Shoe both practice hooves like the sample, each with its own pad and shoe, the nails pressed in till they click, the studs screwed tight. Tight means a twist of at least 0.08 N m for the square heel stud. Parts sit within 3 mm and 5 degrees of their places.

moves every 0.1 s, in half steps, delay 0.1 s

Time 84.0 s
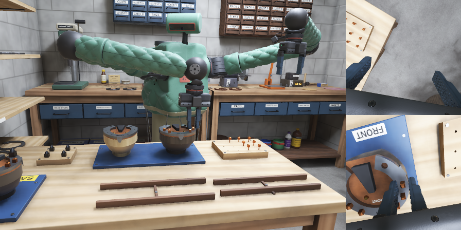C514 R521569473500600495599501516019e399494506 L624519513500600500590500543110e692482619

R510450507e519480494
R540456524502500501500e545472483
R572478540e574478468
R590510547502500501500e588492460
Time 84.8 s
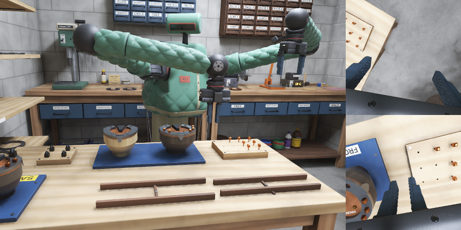C514 R545568485499600498599501516019e424489496 L624519513500600500590500543110e692482619

R574540541e590518472
R559544531e577518478
R540546522
R520548513
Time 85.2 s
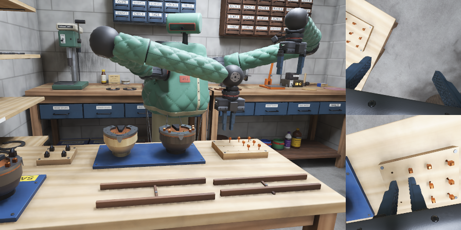C514 R560579492499600499599501516019e439492492 L624519514500600500590500543110e692482619

R506544507
R499528502502500499500
hold
hold
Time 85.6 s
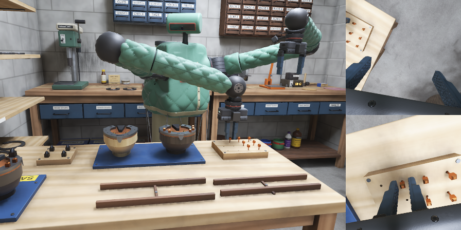C514 R562586493500600500599500516019e441496491 L624519513500600500590500543110e692482619

hold
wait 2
R498498501
R496498501
hold
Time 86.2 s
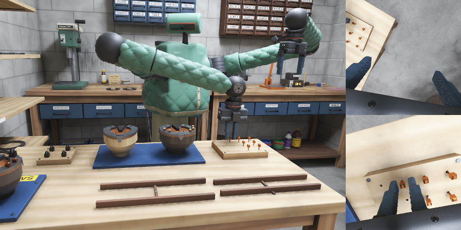C514 R562586493500600500599500516019e440496491 L624519514500600500590500543110e692482619

hold
hold
R498498501500500500480
hold
hold
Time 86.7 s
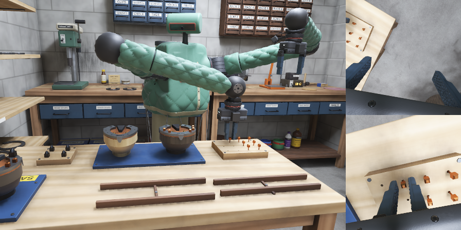C514 R562586493500600500599500516008e440496491 L624519514500600500590500543110e692482619

R501496502
hold
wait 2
R499470502
R496440501e497476505
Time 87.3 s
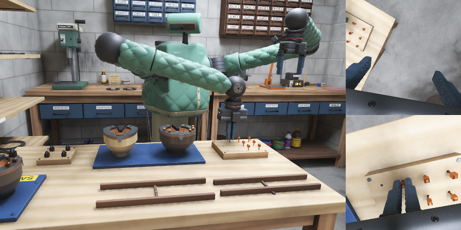C514 R562586493500600500599500516007e440495491 L624519513500600500590500543110e692482619

R480418495e482466511
R461412488e456472515
R433422478e433486519
R415442470e419494523
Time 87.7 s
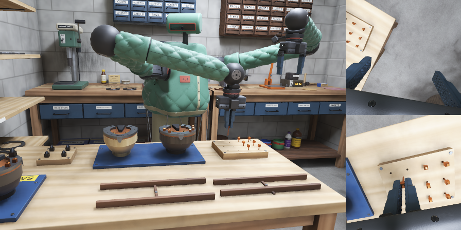C514 R556569491500600500599500516007e429488495 L624519514500600500590500543110e692482619

R407452466502500499500e416502526
R405450467e419502530
R405452467e420506531
R405456467e424510532
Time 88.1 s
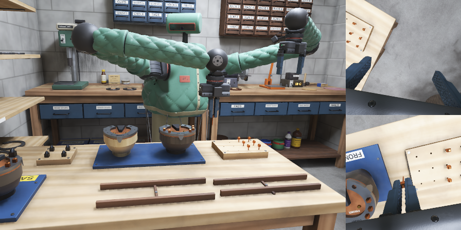C514 R535558484501600501599499516007e408487503 L624519513500600500590500543110e692482619

R403472467502500499500e426518534
R400486464e429522535
R398496463
R400496464
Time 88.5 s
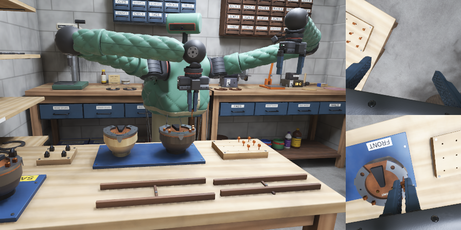C514 R517554477501600502599498516007e394490510 L624519514500600500590500543110e692482619

R408498468
R419500473501500502500e458522527
R441510482e472514518
R463518488500500500500
